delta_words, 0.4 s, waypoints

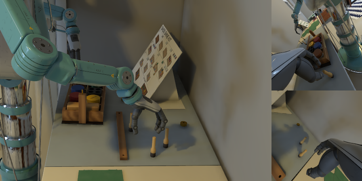R 71 666 1159, 0 100 0, 96 0 27, 59, tips 15 9 124, 24 83 125, 7 84 125. L -255 689 1783, 0 100 0, -42 0 91, 21, tips 15 -29 124, 24 -65 125, 6 -65 125. Base. Camera 800, 2 41 91, 100 -5 0

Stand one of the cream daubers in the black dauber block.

R right 0 tipaway 0 close 1t500500500i500499500m500500500 L down 34 tipaway 0 open 1t500500500i500500500m500500500 B500500500
